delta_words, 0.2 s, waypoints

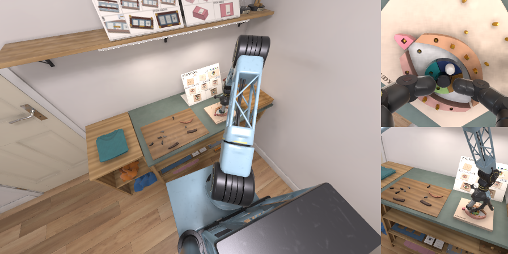R 297 857 821, 0 100 0, 30 0 95, 22, tips 0 -24 158, 30 111 168, 0 21 161, -30 114 166. Camera 903, 0 81 59, 100 0 0

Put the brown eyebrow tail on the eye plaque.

R up 5 open 1t500500500i500512491m500500500r500508493
